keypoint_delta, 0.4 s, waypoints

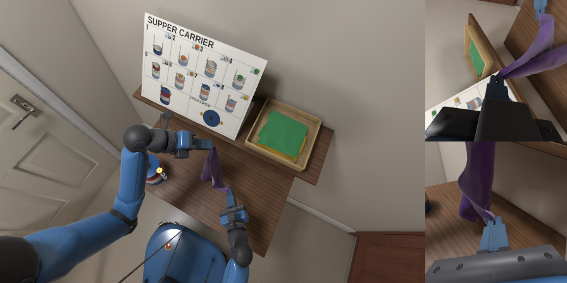R 82 832 138, -10 37 92, 90 -37 24, 2. L -6 619 255, 81 57 15, -58 80 12, 2. Base. Camera 1037, 2 92 40, 100 -2 0

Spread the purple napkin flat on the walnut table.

R524471494511514497516504500 L498511486489505528495497535 B500500500
